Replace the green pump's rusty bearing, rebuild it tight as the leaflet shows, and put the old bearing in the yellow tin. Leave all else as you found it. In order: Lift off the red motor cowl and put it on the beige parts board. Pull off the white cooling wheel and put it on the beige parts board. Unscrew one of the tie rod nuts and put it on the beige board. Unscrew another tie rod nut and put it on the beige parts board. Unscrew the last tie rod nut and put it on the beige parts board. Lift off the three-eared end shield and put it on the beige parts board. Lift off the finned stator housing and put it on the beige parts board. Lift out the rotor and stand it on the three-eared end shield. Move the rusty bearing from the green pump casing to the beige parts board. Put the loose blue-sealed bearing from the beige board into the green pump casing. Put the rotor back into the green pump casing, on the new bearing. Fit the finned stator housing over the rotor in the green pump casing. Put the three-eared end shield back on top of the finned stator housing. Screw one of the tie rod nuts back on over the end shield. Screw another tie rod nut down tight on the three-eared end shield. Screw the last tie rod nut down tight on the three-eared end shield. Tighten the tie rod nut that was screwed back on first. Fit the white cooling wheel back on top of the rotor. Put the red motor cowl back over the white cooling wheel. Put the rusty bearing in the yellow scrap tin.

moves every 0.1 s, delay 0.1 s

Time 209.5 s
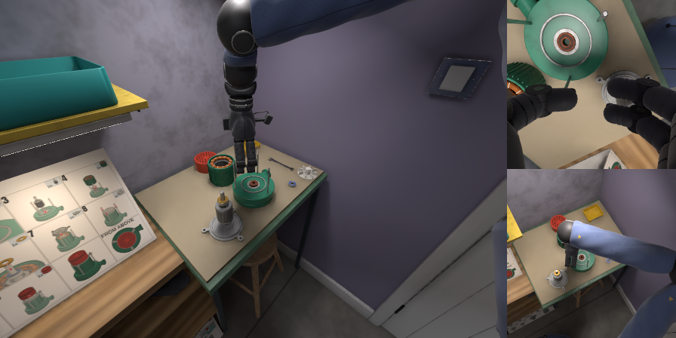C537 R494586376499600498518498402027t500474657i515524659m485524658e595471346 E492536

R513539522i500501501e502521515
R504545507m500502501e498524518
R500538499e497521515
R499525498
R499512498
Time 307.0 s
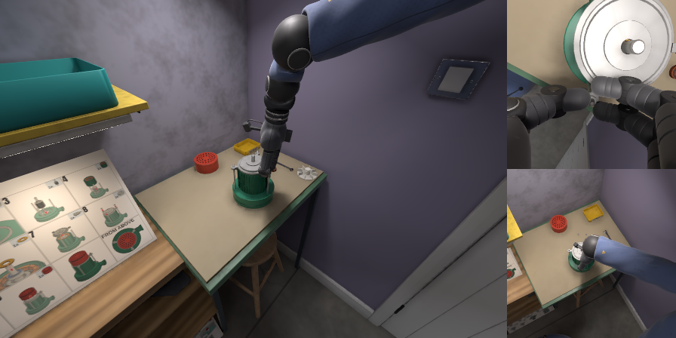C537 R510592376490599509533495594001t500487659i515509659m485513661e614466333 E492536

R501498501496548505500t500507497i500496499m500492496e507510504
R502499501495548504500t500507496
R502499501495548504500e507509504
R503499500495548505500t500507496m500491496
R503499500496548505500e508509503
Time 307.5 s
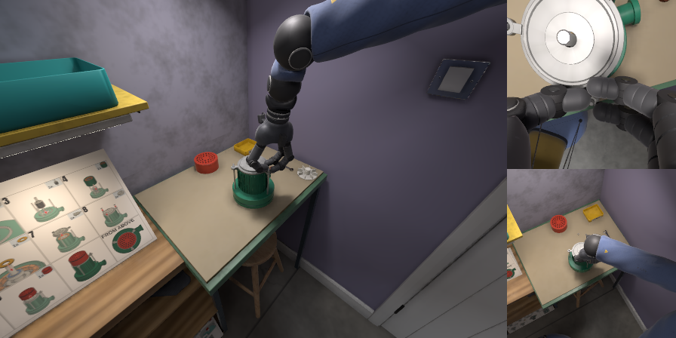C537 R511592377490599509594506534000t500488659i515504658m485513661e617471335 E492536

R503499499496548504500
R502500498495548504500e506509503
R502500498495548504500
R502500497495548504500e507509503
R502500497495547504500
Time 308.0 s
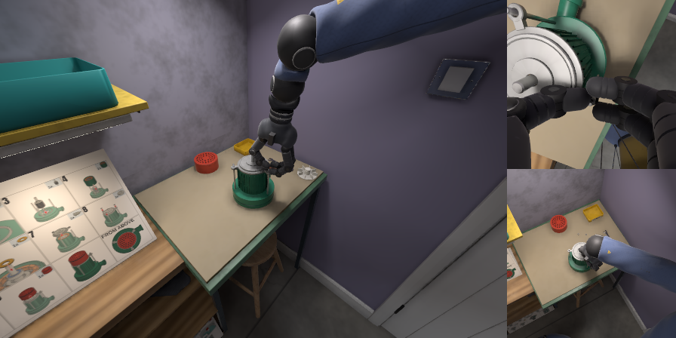C537 R513592377490599509584514447000t500487659i515504658m485512661e620475336 E492536

R502500496495548505500e507508502
R501500496496548505500e507507501
R501499496496548504500e505508503
R500499495495547504500t500508495i500499499m500490495e505508503
R500500495495547504500e504507503
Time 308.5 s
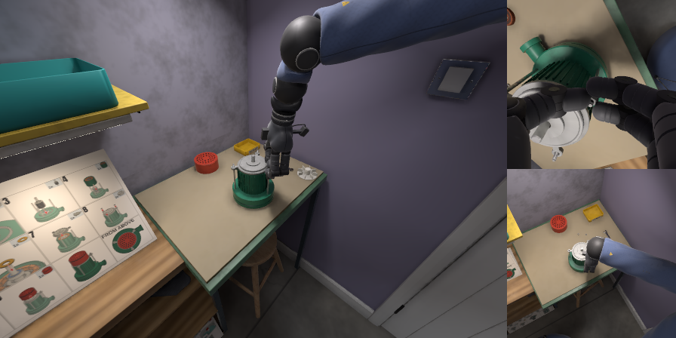C537 R514593376490599510509511401000t500488659i515504658m485512661e623478337 E492536

R499500495495546504500e504507503
R499499495495546504500e504507503
R498499496495546505500e503508504
R497499496495546504500e503507504
R497499496495546504500e501507504
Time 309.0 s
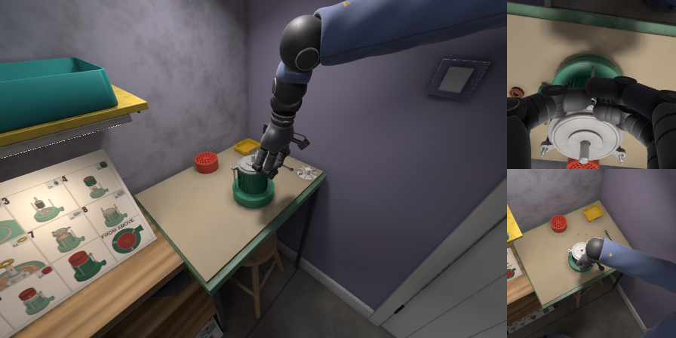C537 R514593374490599510430500429000t500488659i515504657m485513662e624481338 E492536

R496499497496546504500e501507504
R496499498496546505500e502507504
R496499498495547505500e501507504
R496499499496540504500e501506504
R497499499498522502500
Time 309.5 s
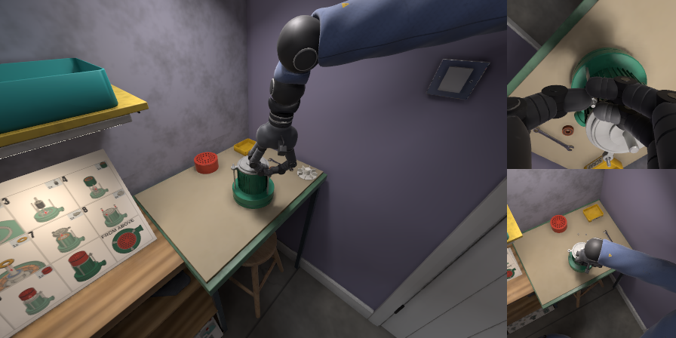C537 R512593373490599510401489508000t500489659i515504657m485513662e623483340 E492536

Rt500506497i500499500m500488493
R499499499
hold
Rt500504498m500493496
R499499499500498500500t500501500i500501500m500499500
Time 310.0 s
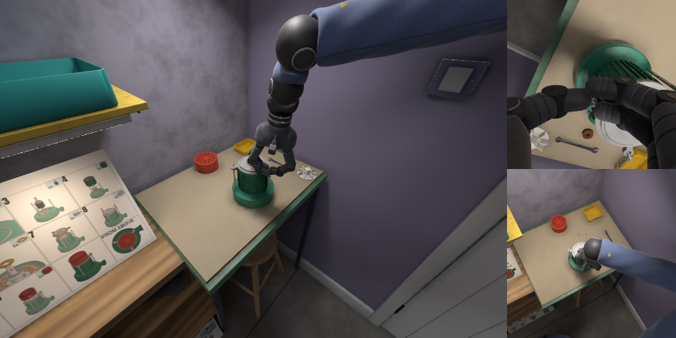C537 R512593373490599510405488527000t500489659i515503657m485513662e623484341 E492536

Rt500499500m500501500
R499498499500500500500t500497500i500503500m500503500
R499496499500502500500t500496500i500504500m500505500
R499493499t500493500i500509501m500506500
R498488501500497499500t500495500i500510502m500503499
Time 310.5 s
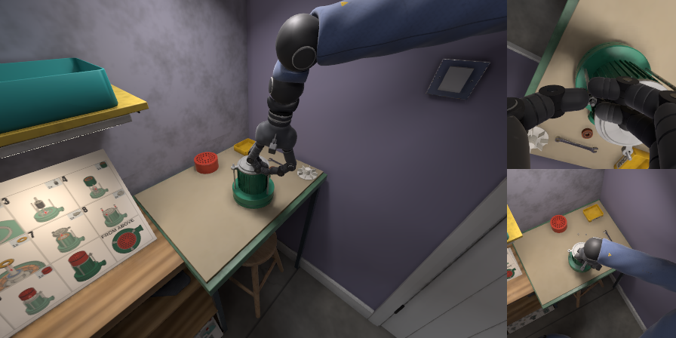C537 R512592373490599510405487527004t500485659i515507657m485516662e623483341 E492536

R496479508501487498500i500509502m500501498
R492476515501476497500e489481493
R490483522502466496500i500503501m500499499e481479496
R489490526503460495500e477485502
R489495528503458495500i500501501e477491507
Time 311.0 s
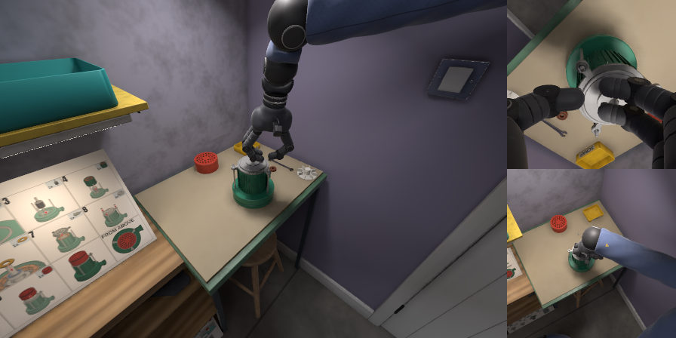C536 R509583381491599508401492487014t500481659i515517659m485518660e618476339 E492536

R489496528502458495500e476493508
R489496527502458496500e475492507
R489497527502458496500e474492506
R489497527502458496500e473492506
R488498528502458496500e471492506
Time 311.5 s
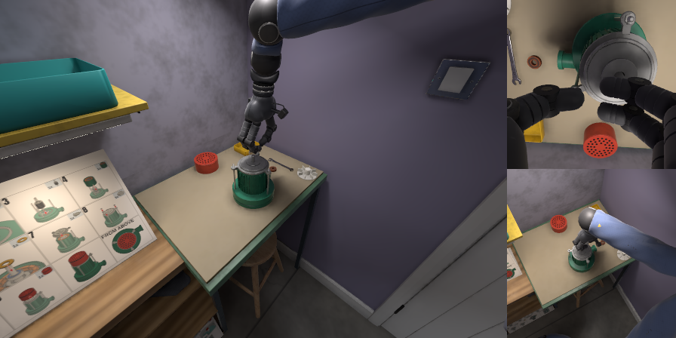C537 R504582396494600504440500420014t500481659i515517660m485518660e604470342 E492536

R488497529502457497500e469492505
R488498528502456497500e468492505
R489499528501456497500e466493505
R489500528501456497500e464494505
R488505529501455498500e462497506
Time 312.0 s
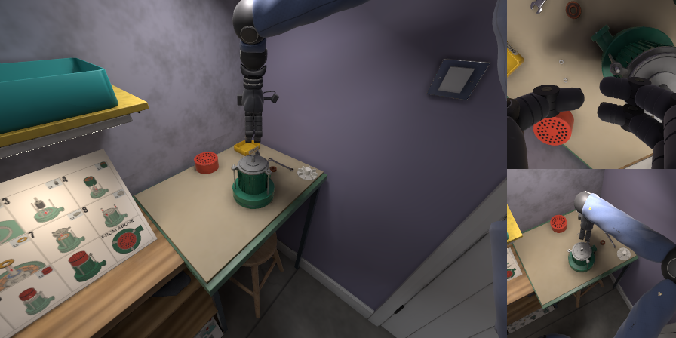C537 R498582412497600502517502401014t500481659i515517660m485517660e586465344 E492536

R488510529500455498500
R489523528500457498500e469515519
R489538525500461498500e482535531
R494551517500473499500e497548536
R497557507501488500500e504546531
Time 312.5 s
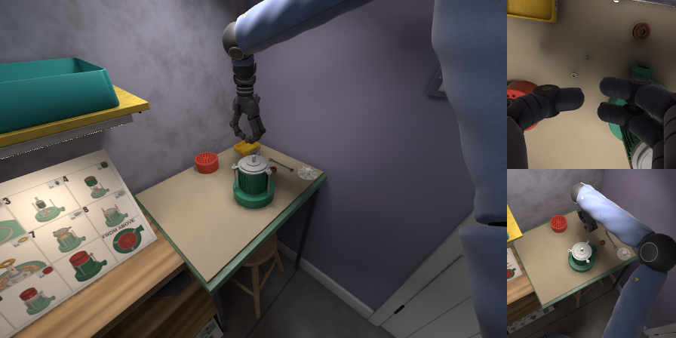C537 R493595428500600499581499441014t500481659i515517660m485517660e569470352 E492536

R499556500e511546528
R498551496501500500500e516554529
R500541497501500500500e514548523
R500529498
R499514498
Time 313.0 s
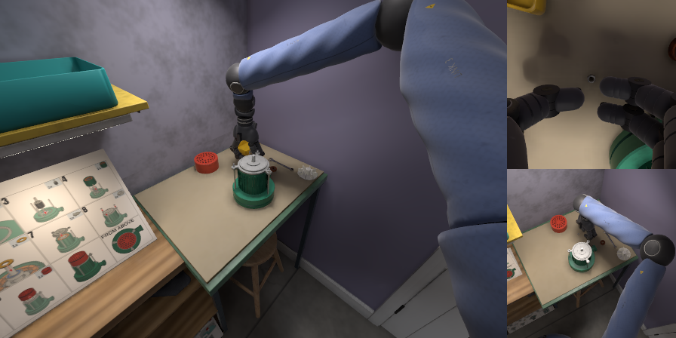C537 R492621428500600500584500446014t500481659i515517660m485517660e574494366 E492536

R498503498
hold
hold
R500501499500495500500
R500504499500490500500
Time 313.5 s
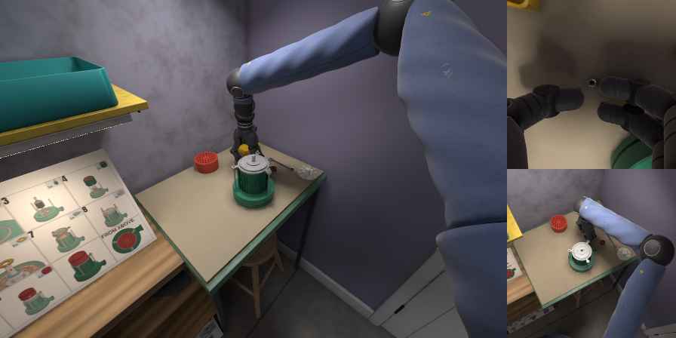C537 R492624428500600500584500446014t500481659i515517660m485517660e574497367 E492536

R500506498500486500500e500507504
R500506498500484500500e504514506
R500507498500488500500e504516506
R500507498500493500500
R499504499
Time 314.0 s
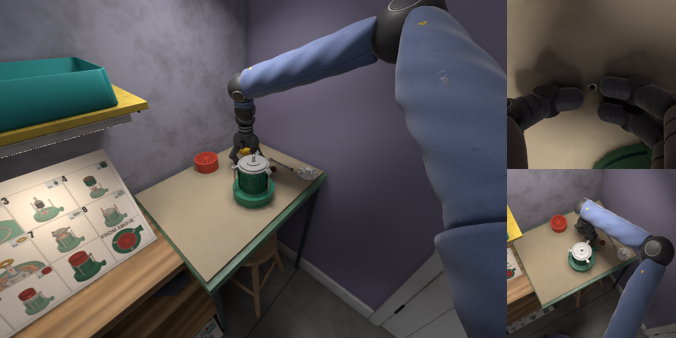C537 R492628428500600500595500467014t500481659i515517660m485517660e575501368 E492536

R499502499
hold
hold
R499502499500498500500t500505500i500495500m500495500
hold
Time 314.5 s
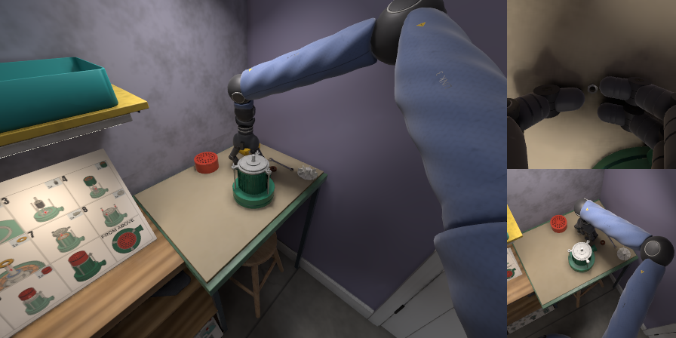C537 R492628428500600500595500469013t500481658i515517660m485517660e575501369 E492536

hold
R500502499500501500500t500503500i500495500m500495500
Rt500503500i500495500
R499502499500499500500t500503500m500495500
R499502499500500500500t500499500i500500501m500495500
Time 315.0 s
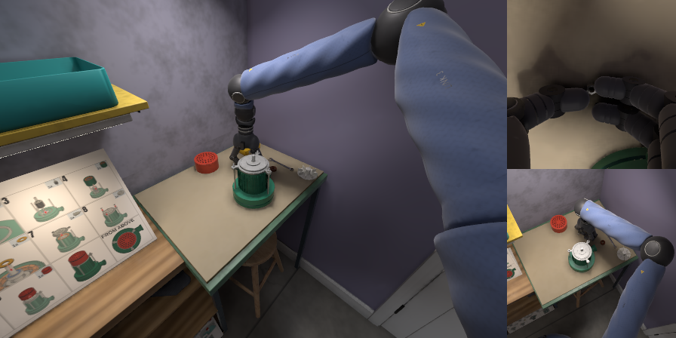C537 R492628428500600500595500470003t500486658i515512660m485511660e575501369 E492536

R499502499500502500500t500500499i500499500m500501500
Rt500502499i500497499m500500499
R499500499t500503499i500497499
R499497498
R499492498i500496499m500499500
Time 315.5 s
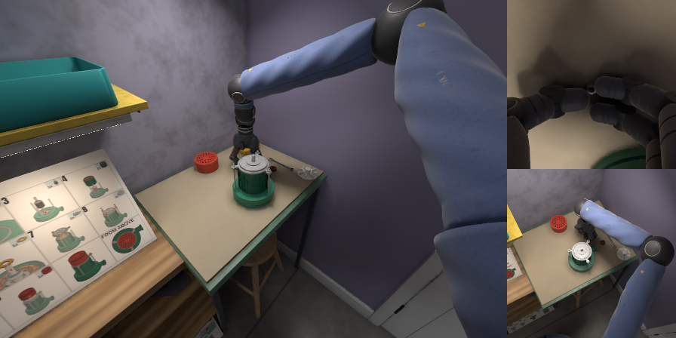C537 R492628428500600500595500469001t500487658i515512660m485509659e575501369 E492536

R500476499500499500500
R500459499500497500500
R499445497500495500500
R498439494500494499500
R496440483500494499500e498465481
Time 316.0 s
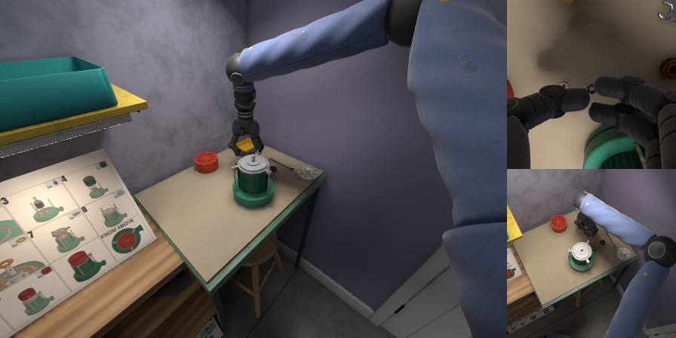C537 R492610427499600500597501475001t500487658i515512661m485508659e577493364 E492536

R493446470499493500500e503466480
R492458456499493500500
R491469447499494499500
R489477441499494499500
R487481438499494500500
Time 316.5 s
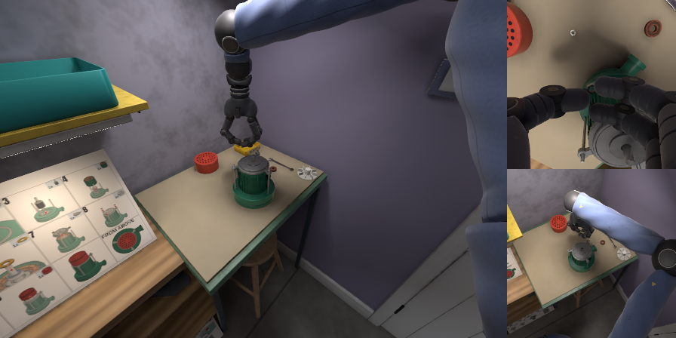C537 R489587407500600501599500486001t500487658i515512661m485508659e581476354 E492536

R488485437499494500500e510486487
R489490440499494500500e506488489
R491503456498494500500
R494516474498495500500
R497517490
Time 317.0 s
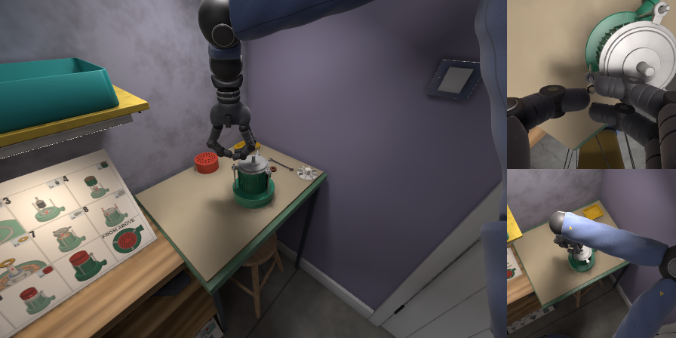C536 R484584380500600501600500497001t500487658i515512661m485508659e585469348 E492536

R499509497
R500502498
R499500497t500503499i500495498m500499500
R499500498
hold
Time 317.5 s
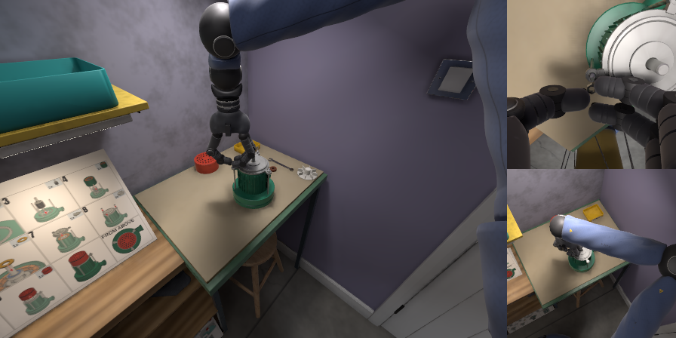C537 R484588378500600500600500499001t500487659i515512661m485508659e585472350 E492536

hold
hold
R499500502
R499501504
R499502503
R499502501
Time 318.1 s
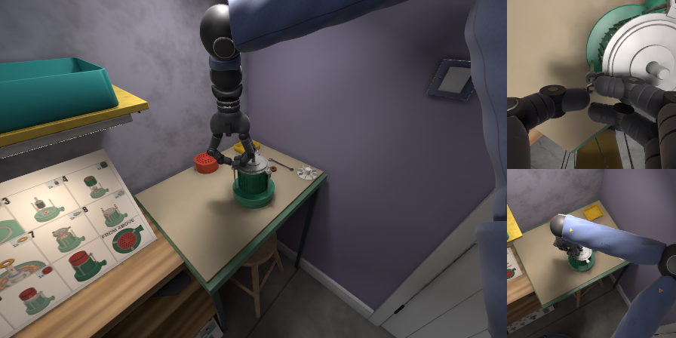C537 R484588379500600500600500499000t500487659i515512661m485507659e585472350 E492536

R499501500
hold
R500500499
hold
hold
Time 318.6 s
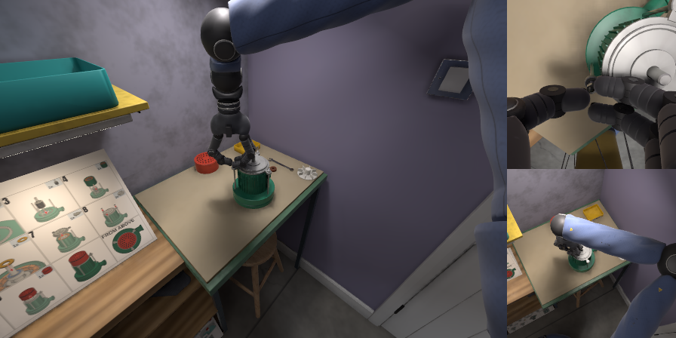C537 R484589380500600500600500499000t500487659i515512661m485507659e585473351 E492536

hold
R498500498
R498501498
hold
hold
R499499499
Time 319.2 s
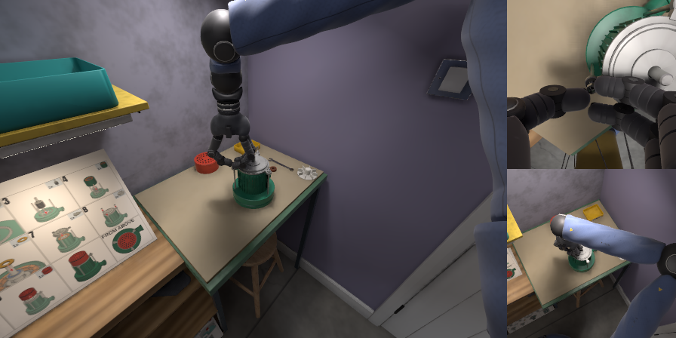C537 R484590380500600500600500499000t500487659i515512661m485507659e585473351 E492536

R500498499
R500496499
R499494499
R499492499
R499490499t500504498i500494497m500499500
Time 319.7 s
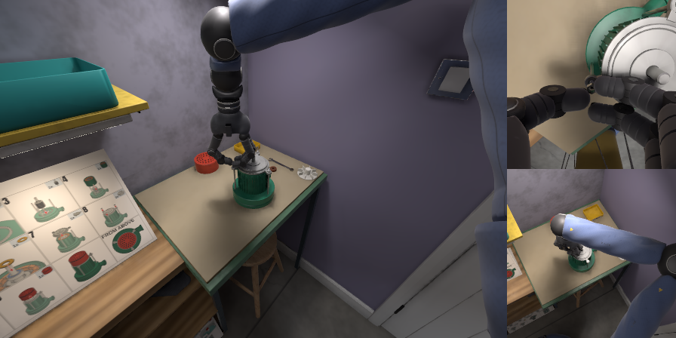C537 R484589380500600500600500499000t500487659i515512661m485507659e585473350 E492536

R499489499
R499488501
R501489513500504499500
R504492527500507499500e496500501
R506500542500509500500e495506506
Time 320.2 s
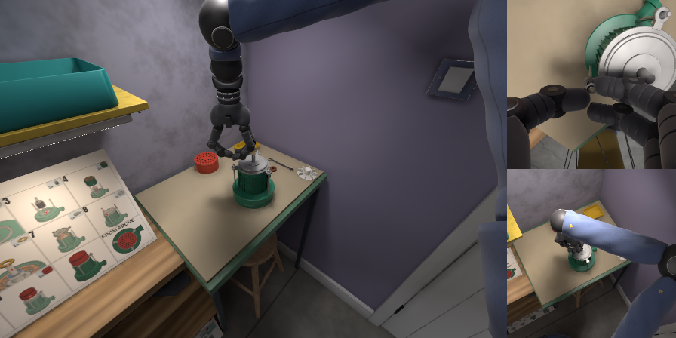C537 R484583384500600500600500495000t500487659i515512661m485506659e585471349 E492536

R509505553500511500500e493512511
R510509557501511500500e490515514
R509511556501511500500e487517515
R509517553501512499500
R508524549502513499500
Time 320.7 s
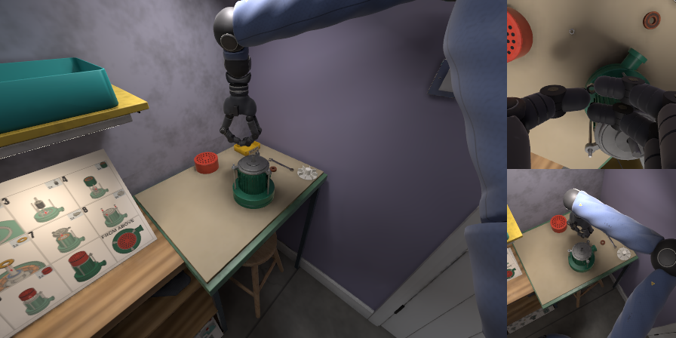C537 R489588413500600498597500475000t500487659i515512661m485506659e580476354 E492536

R506537539502513500500
R504548526502513500500
R502555513502513500500
R500556503502511500500e500536518
R499548499501509500500e500530514
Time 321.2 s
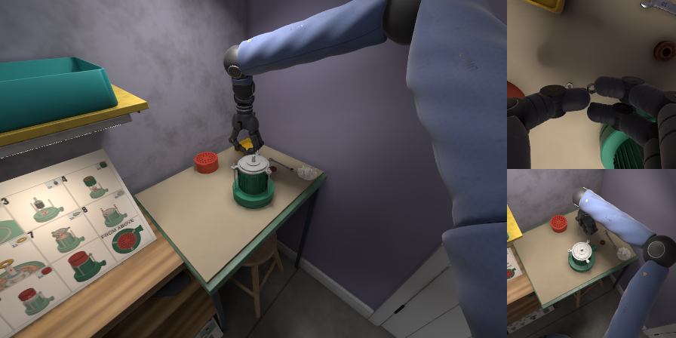C537 R492611428500600499588499453000t500487659i515512661m485506659e576492364 E492536

R499536497501507500500
R499522498
R500513498
R500507498
R499506499
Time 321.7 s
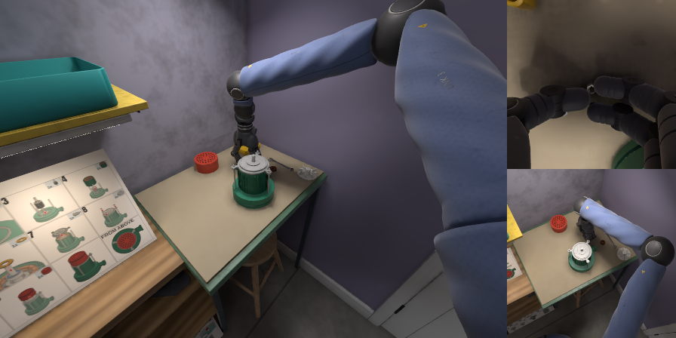C537 R492626428500600500584500446000t500487659i515512661m485506659e576502369 E492536

R499505499
R499504499
hold
hold
R500500499t500502499i500497499
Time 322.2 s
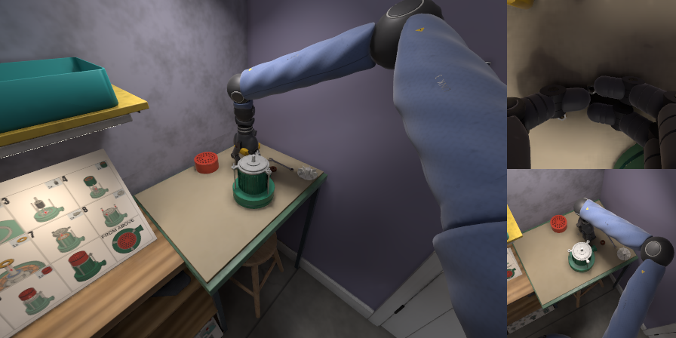C537 R492628428500600500584500446000t500487659i515512661m485506659e576504370 E492536

R500499499t500500501i500499500
R500498499500499500500t500498500i500502500m500502500
R499497499500498500500t500497500i500503500m500503500
R499493499500499500500t500495500i500505500m500505500
R499489499500502500500t500495500i500505500m500509501
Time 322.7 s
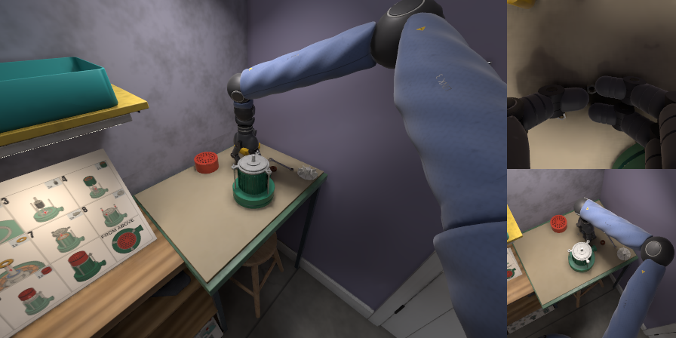C537 R492628428500600500585500448004t500485659i515514661m485508659e576503369 E492536

R499488499
R499491499m500506501
R499495499
hold
Ri500500499
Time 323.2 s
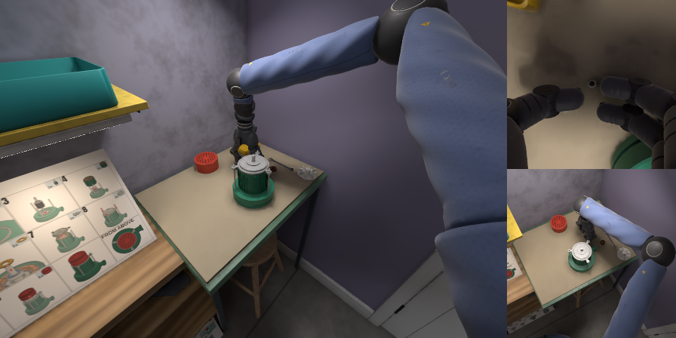C537 R492624428500600500584500446014t500481659i515518661m485517660e576501368 E492536

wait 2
R499501498500497500500
R499505498500494500500
R500508498500493500500
R500509498500494500500
R499507498500496500500
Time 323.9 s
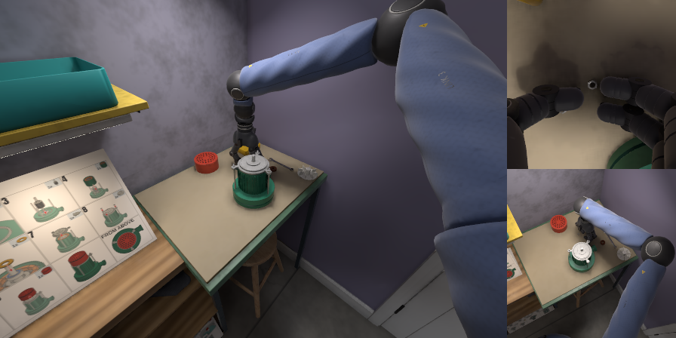C537 R492626428500600500588500452015t500480659i515518660m485517660e576502369 E492536

R499505498
hold
hold
R500501499500499500500t500505500i500496500m500495500
R500501499500498500500
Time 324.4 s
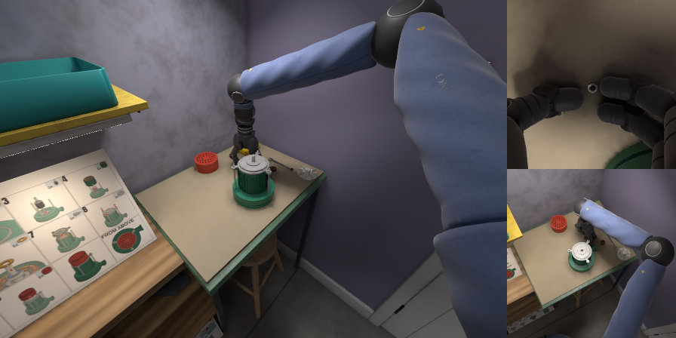C537 R492628428500600500589500455014t500481658i515518660m485517660e576503369 E492536

R500501499500499499500i500496500
R499501499500501499500t500504500i500496500m500495500
R499501499i500496500
R500501498500499500500t500503501i500496501m500496501
R500501498500499500500t500500501i500499500m500496500
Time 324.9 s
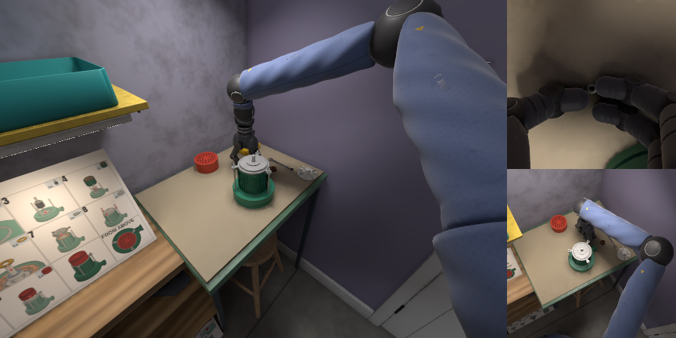C537 R492628428500600500590500456003t500486658i515512660m485511660e575503369 E492536

R500501498500502500500t500500499m500500499
R500501499t500502498i500498498m500500499
R500499499m500500499
R500496499t500503498
R500491499i500497499
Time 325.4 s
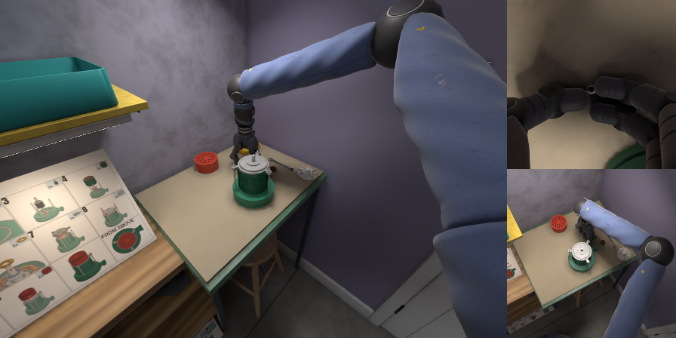C537 R492628428500600500589500455002t500486658i515512659m485509659e576503369 E492536

R499475499500498500500t500503499m500499500e498486495
R499459498500495500500e497476490
R498445497500492500500
R498440494500491499500m500499500
R497440484500491499500
